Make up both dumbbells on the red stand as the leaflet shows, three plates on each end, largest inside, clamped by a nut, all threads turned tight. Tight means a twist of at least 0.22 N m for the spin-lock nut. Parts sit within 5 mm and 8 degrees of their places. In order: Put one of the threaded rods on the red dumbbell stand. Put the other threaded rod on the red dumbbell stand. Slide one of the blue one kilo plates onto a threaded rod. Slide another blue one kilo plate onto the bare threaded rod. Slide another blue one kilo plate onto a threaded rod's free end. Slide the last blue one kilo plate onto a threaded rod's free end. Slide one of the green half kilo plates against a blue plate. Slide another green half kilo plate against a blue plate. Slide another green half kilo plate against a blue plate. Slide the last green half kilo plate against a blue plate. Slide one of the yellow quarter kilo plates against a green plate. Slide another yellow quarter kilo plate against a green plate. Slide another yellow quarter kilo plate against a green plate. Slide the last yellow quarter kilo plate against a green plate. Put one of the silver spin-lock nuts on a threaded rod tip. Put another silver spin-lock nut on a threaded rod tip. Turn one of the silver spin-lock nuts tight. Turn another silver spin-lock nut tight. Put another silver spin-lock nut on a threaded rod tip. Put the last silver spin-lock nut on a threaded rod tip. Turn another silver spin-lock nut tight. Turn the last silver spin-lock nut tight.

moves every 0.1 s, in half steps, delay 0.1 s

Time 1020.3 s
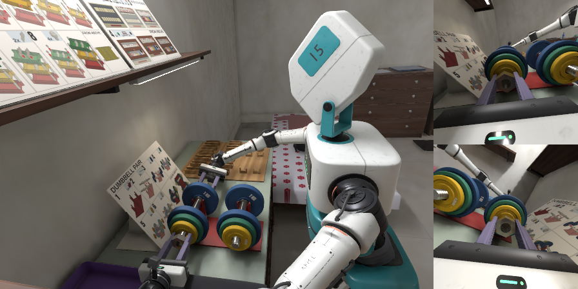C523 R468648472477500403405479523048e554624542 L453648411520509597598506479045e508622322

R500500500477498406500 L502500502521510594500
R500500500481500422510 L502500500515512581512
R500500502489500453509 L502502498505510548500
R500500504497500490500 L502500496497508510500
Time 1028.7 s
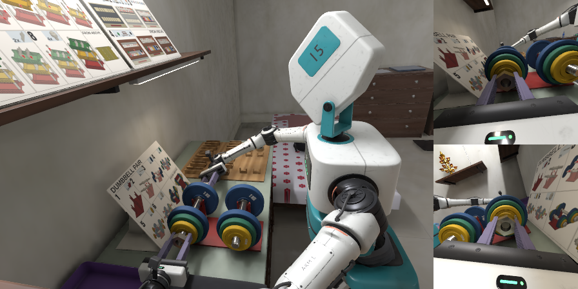C523 R468648472476499403414548520044e553621542 L453648411521509597598499479045e508622322

R502500504510498537500 L500502502521510600500e502510502
R500500502519498576500e498506496 L502502500518510591512
R500502500523500596500 L502502498508508555500
R500500500525500602500 L502502496499506512500
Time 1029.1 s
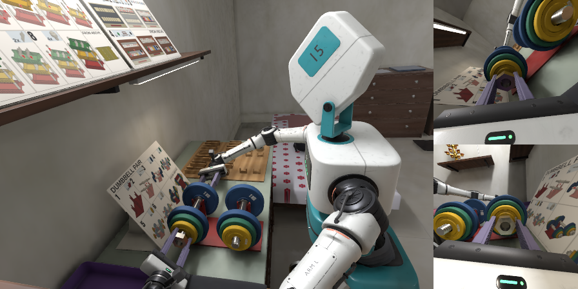C523 R468648473477499403404517522057e553621542 L453648411518507598567572482045e509625322

R500500500525500600500 L500502496488502465500
R500500500522500590478 L500502496479500424500
R500500498512500553500 L500500496477496402500
R500500496501500512500 L500500496476492396500
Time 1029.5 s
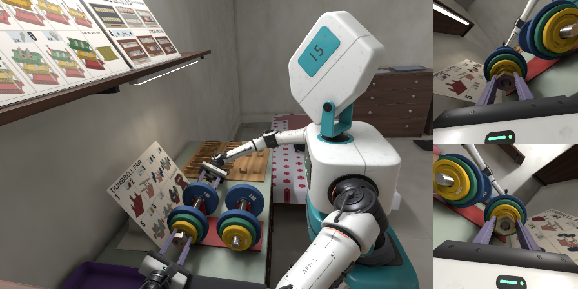C523 R468648473477500403417448520054e555625542 L453648411521509597588542477044e508624323

R500500496492500463500e494486501 L500500496477490398500e496480496
R500500496481500424500 L500500500480490410478
R500500496477500402500 L500500502488494447500
R499500494476498394500 L500502502499498488500
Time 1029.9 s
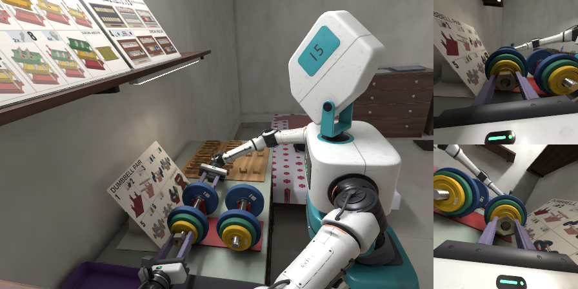C523 R468648473477499403404481523044e555624542 L453648410521509597594472482057e507620322

R499500494476498396500e492476501 L500500502508504537500
R500500496478498408513 L500500502517508577500
R500500498488500443500 L502500502521510596500
R500500500498498484500 L500500502521510602500e502510502
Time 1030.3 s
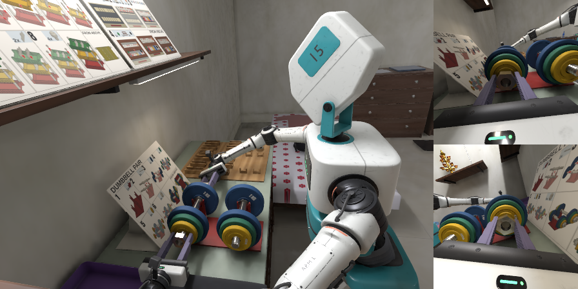C523 R468648473477499403414546520044e553620542 L453648411521509597598499479051e508622322

R500500500508498535500 L502500500521512600500
R500500502518500574500 L502498500518512591510
R500500502523502594500e506514501 L502500498510510555506
R500500500523500602500 L502500496500506514500
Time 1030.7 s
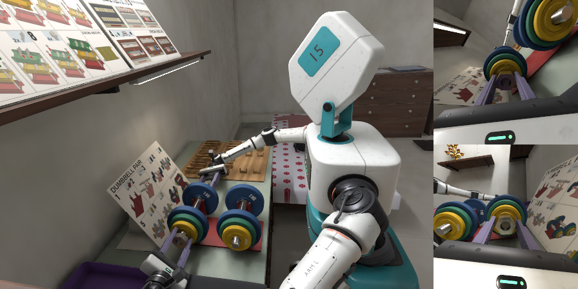C523 R468648473477500403404517523057e553622542 L453648411519507598567572482055e509625322

R500500500525500602500 L500500496488500463500
R502500500522500590478 L500500498481496424500
R500498500512500553500e502504500 L500500498479492404500e492480501
R500500498503500512500 L500500500477490398500
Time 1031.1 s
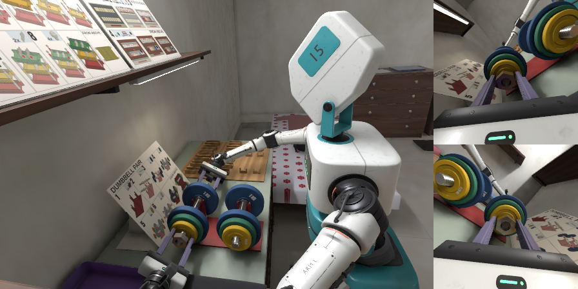C523 R468648473477500403417448520057e555625542 L453648410521509597588542477057e508624323

R500500498492500463500 L500500500477490400500
R500500498481500424500 L502500502482492409478
R498500498477500404500 L500502502490496445500
R500500498474500396500e490480501 L500500502497498488500
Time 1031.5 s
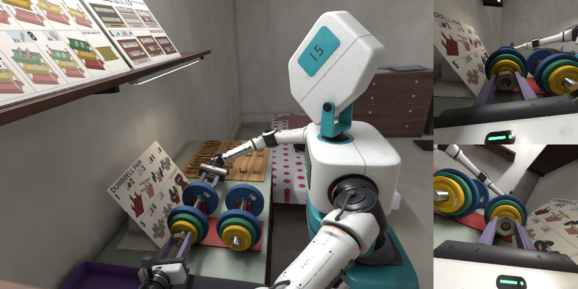C523 R468648473477500403404483522045e554624542 L453648410521509597594472482052e507621322

R500500498477500400500 L500500504508502537500
R500500498480500412500 L500500504517506577500
R500500498488500445500 L500500504521508598500e504508498
L502500504524510606500
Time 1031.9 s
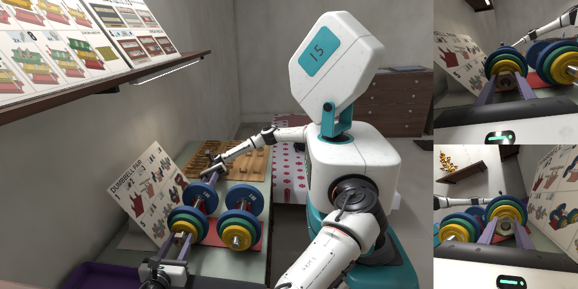C523 R468648472477499403417552520044e553620542 L453648410520509598598508479052e508622322

L502500504521512602500
L502500502518512591500
L502500502510510557500
hold
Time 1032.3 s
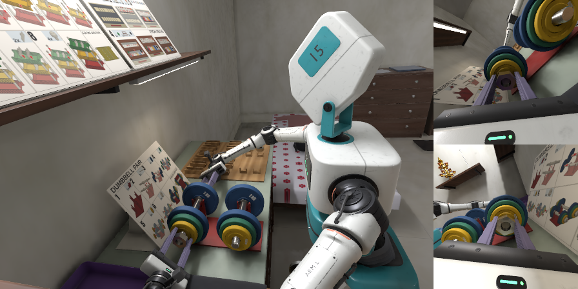C523 R468648472477499403418554519044e553620542 L453648411518507598572567482051e510625321

hold
hold
R500500502500498500513 L500500498496506502510
R500500504503498506500 L500500496494506497506
R500500504510500539500 L500500496489502471500
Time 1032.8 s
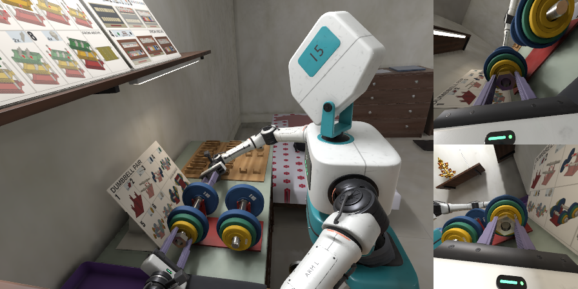C523 R468648472477499403418554519044e553620542 L453648411519507598565574482051e510626322

R500500504519500576500e504508500 L502500498484500445500
R502500502525498596500 L502500500483496434500
R502500500525498602500 L500500500485494435478e494484499
R500502500523500600500 L500502500491496459500
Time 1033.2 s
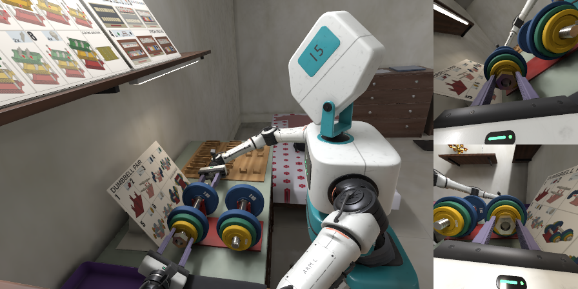C523 R468648473477500403403507523057e554622542 L453648410521509597587545478057e508624322

R500502500522500588478 L500502502499500490500
R500500498514500553500 L500502502507502527500
R500500498503500512500 L500502502513504559500
R500502498490500463500 L500502502516508571500
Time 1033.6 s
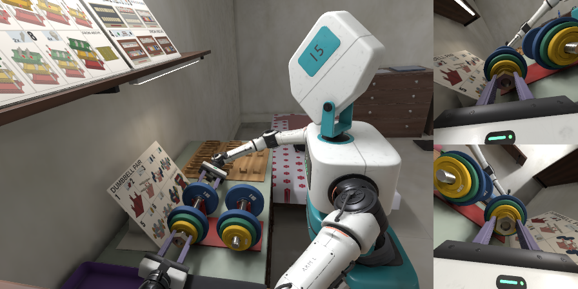C523 R468648473477500403418447519057e555625542 L453648410520509597591536478044e508623322

R498500498481500424500e492482501 L500502502514510569512
R498500498477500404500 L502502500507508544500
R496498500477502398500 L502502498499504510500
R496498500477500400500e490478501 L502502498488502465500
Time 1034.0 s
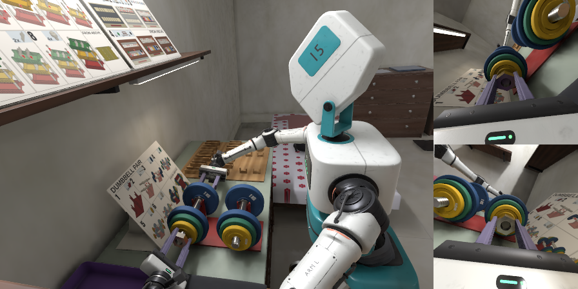C523 R468648472478500403404483522049e554623542 L453648411519507598567572482045e509626322

R496498502478500410508 L502502498480498426500
R496498504486502445500 L500500500477494406500e490476501
R499498506497502488500 L500500500479492398500
R499498506508500537500 L500500500479492400500
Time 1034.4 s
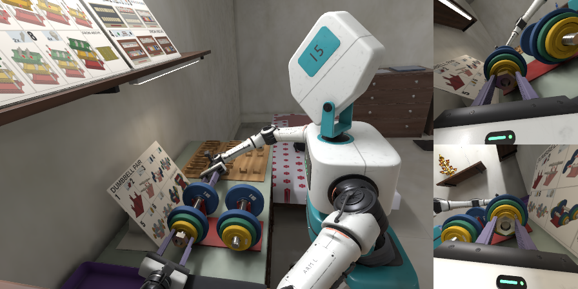C523 R468648472477500403418554519048e553620542 L453648410520509597592532478056e508623322

R500500502519500576500 L500500502480492410478
R500502498523500596500e508512499 L500500502488494445500
R500500500523500602500 L502500502497500488500
R500500500523500600500 L500500502508504537500
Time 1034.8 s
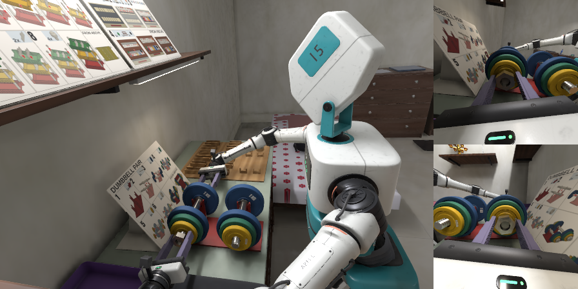C523 R468648473477500403404517523057e554622542 L453648410521509597594472483056e507620322

R500500500522500590478 L500500502517508577500
R500500498514500555500 L502500502521510596500e504510500
R500500496503500512500 L502500502524510604500
R500500498490500463500 L502500500523510600500
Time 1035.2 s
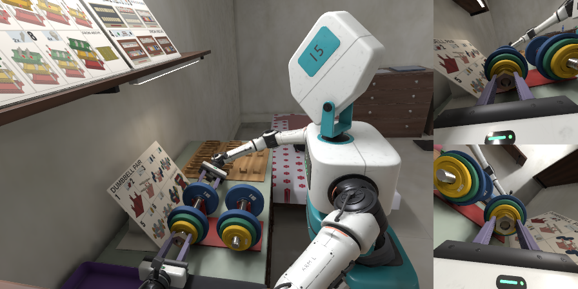C523 R468648473477500403418446519057e555625542 L453648411521509597596518478045e508622322

R498498500481500424500e492480501 L500500500518510589512
R498498500477500402500 L500500498510508555500
R498498500474500396500 L499500494500506514500
R498498500477498398500 L501500494490502465500
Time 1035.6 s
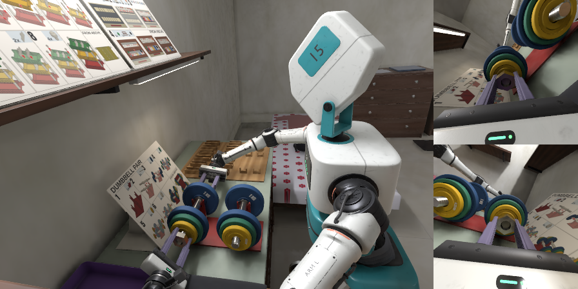C523 R468648472477500403403493523045e554623542 L453648411518507598566573482045e510626322

R498498500480498410512e490478499 L502500498481498424500
R498498502488500445500 L500500500479494402500
R500498504499500488500 L500500500479492398500e492480501
R502502504510498537500 L500502500477492400500
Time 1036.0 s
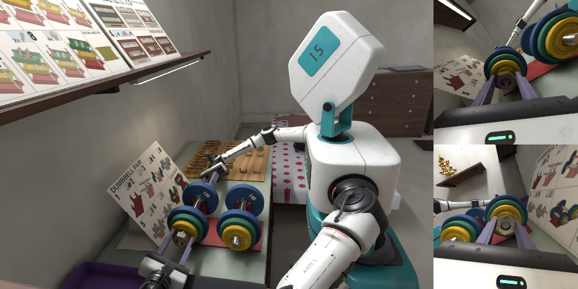C523 R468648472477499403418554519057e553620542 L453648410520509598592532478057e508623322

R500500502519500576500 L500500500480492410478
R500502500525500596500e506512499 L500500502488494445500
R502500500525500602500 L500500502497498488500
R500500500523500600500 L500500502508504537500
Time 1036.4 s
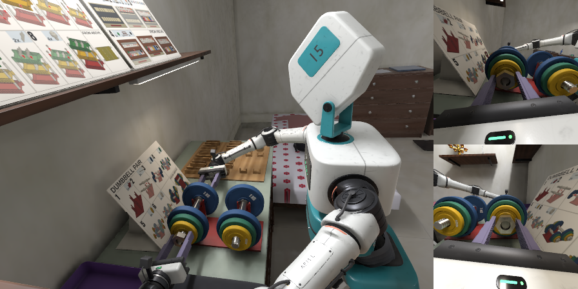C523 R468648473477499403404517523057e554622542 L453648410521509597594472482057e507620322

R500502500522500590478 L502500502517508577500
R500500498512500555500e500504498 L502500502521510598500
R500498496501500512500 L500500502522510604500
R500500498492500463500 L500500502521510600500e502510502
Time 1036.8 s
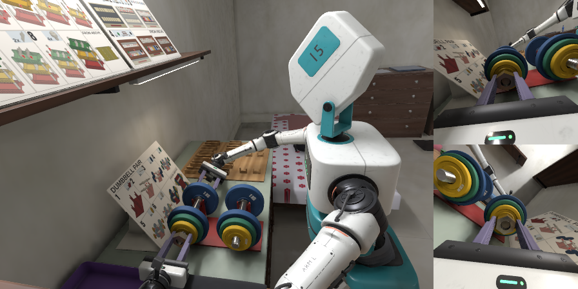C523 R468648473477500403418446520057e555625542 L453648411521509597596519478045e508623322

R500500498483500423500 L502500500518510591512
R500498498477500402500 L502500498510510555500
R500498498476498396500 L500500496499506512500
R500498498477498400500e492476501 L500500496488502463500
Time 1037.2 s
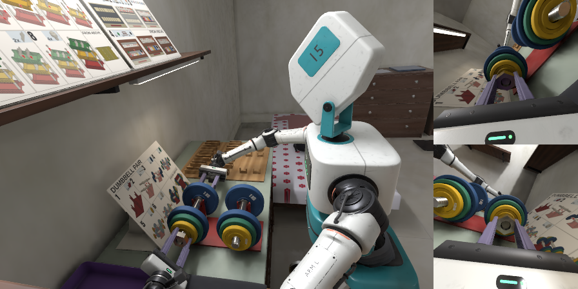C523 R468648472477499403403493523044e554623542 L453648411519507598566573482053e509626322

R500498498480498412513 L502500498480496426500
R500500502488498445500 L500500500477492404500
R502500504499498488500 L500500500478492396500
R500500504512500537500 L500500500479492400500e496482500
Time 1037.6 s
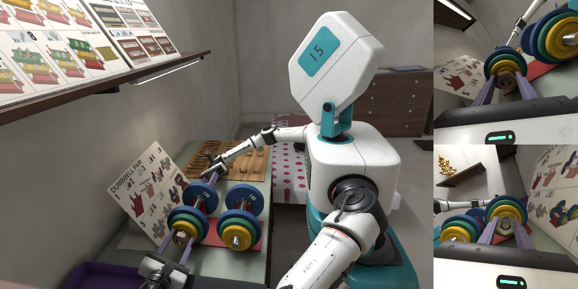C523 R468648472477499403417552520044e553620542 L453648410520509597588542478057e508623322

R500500502521500576500 L502500500480492412478
R502502500523500596500 L500500500488494447500
R500502500523500602500e504516498 L500502502497498488500
R500502500525500600500 L500502502508504537500
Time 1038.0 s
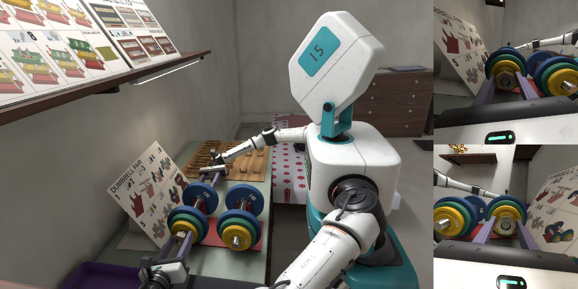C523 R468648473477500403403507523057e554622542 L453648410521509597594470483057e507621322

R500500500522500590478 L500500502517508577500
R500500498512500553500 L502500502521510596500e502510502
R500500496503500512500 L502500502523510602500
R500498498492500463500 L500500502521510600500
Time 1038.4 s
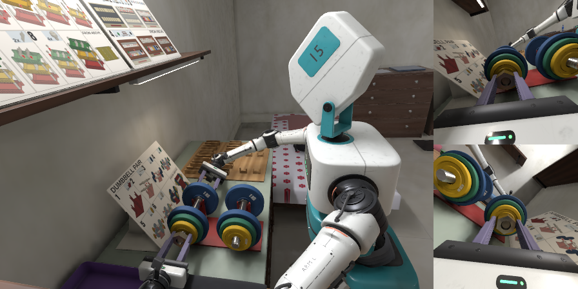C523 R468648473477500403418447520057e555625542 L453648411521509597596519478045e508623322

R500500500481500424500 L502500500518510589500
R500500500477500404500e492480503 L502500500510508555500
R500500500476498396500
R500500500477498400500
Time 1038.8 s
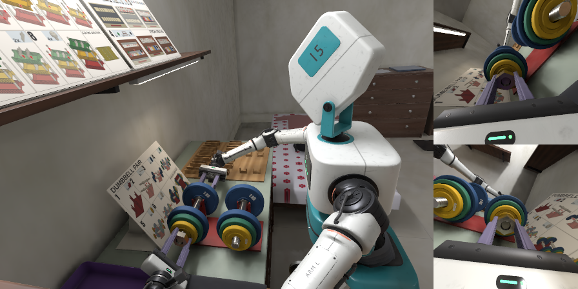C523 R468648472477500403404483523044e554623542 L453648411518507598568571482045e510626321

R500500500480498412500
R500500500488498445500e492484499
hold
hold
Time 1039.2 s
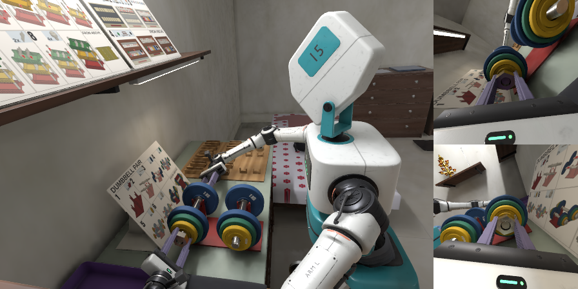C523 R468648472477500403418553520044e553620542 L453648411518507598565574483044e510626322

hold
R500500502500498500513 L502500498496506500512
R503500506503498506500 L500500496495506494500
R503500506510500539500 L499500494488502461500e487482508
R500500502519500576500 L499500494480498426500
